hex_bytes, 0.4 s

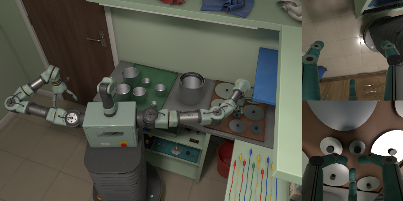R 519 1308 1090, -1 100 0, -58 0 -81, 28, tips 0 -21 132, 19 11 132, -19 11 133. L -622 1207 1136, 0 100 0, 100 0 0, 142, tips 0 82 147, 71 -41 147, -71 -41 147. Base. Camera 1351, -2 74 68, 100 3 0

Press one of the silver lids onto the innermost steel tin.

88A7FB817800800800CD68008008008008008008008008007FE804803800800800000800800800800800800800800800800800800
